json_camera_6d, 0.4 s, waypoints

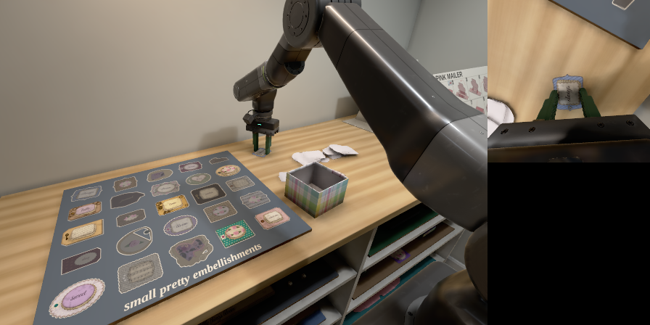R 68 -49 880, 2 87 49, -85 -25 47, 38. Base. Camera 403, -1 -87 -49
{"arm": {"position": [0.068, -0.049, 0.880], "rotation": [-0.534, 0.419, -0.734, -0.846, -0.249, 0.472], "gripper": 0.038}, "base": [0.000, 0.000, 0.000]}

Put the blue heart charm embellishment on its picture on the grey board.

{"arm": {"position": [0.068, -0.055, 0.877], "rotation": [-0.533, 0.421, -0.734, -0.846, -0.247, 0.473], "gripper": 0.035}, "base": [0.000, 0.000, 0.000]}
